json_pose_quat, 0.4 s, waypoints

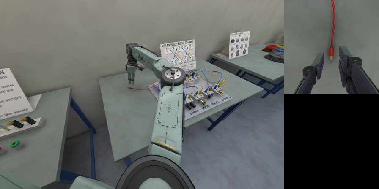R 807 289 900, -5 7 -100, -100 -5 5, 26. Base. Camera 234 24 1354, 69 21 -69, 30 -95 0
{"arm": {"position": [0.807, 0.289, 0.900], "rotation": [0.009, -0.724, 0.688, 0.044], "gripper": 0.026}, "base": [0.000, 0.000, 0.000]}

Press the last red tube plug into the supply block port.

{"arm": {"position": [0.806, 0.294, 0.838], "rotation": [0.009, -0.711, 0.702, 0.043]}}
